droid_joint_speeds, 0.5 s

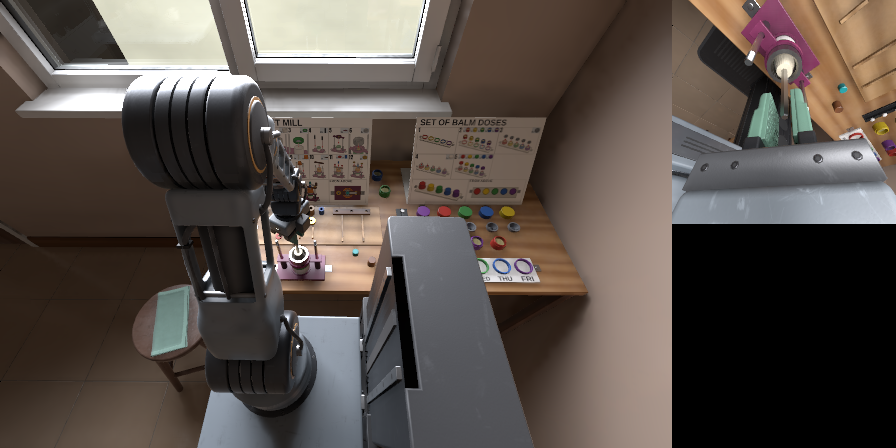R joints 90 15 135 0 30 -61, 60 -318 924, 0 0 -100, -48 -88 0, 17. Torso joints 529. Base. Head -89 54. Camera -59 93 1547, 1 -58 -81, -100 -2 0

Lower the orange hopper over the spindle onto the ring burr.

[-0.37, 0.17, -0.37, -0.19, 0.58, 0.90, 0.40, 0.000, 0.000, 0.000, 0.000, 0.00, 0.00]
